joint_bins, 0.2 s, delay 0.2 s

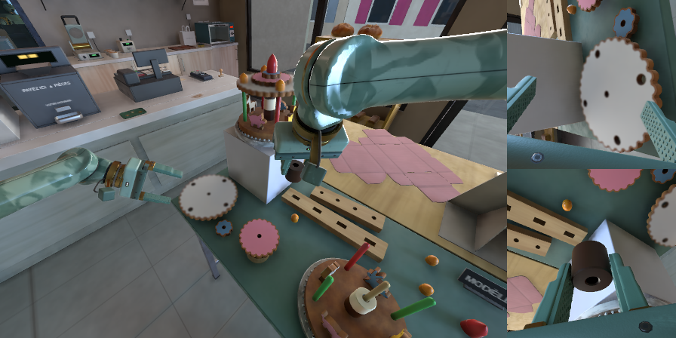R joints 127 31 -100 117 123 -97 113, 461 -90 282, 34 2 -94, -5 100 0, 37. L joints 73 62 -75 87 155 -66 28, 533 240 144, 14 -84 -52, -8 51 -86, 108. Torso joints 294. Base. Head 0 41. Camera 168 0 537, 75 0 -66, 0 -100 0

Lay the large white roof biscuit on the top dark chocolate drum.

127 128 128 128 127 129 128 78 101 131 150 130 130 147 115 250 129 128 128 128 128 128
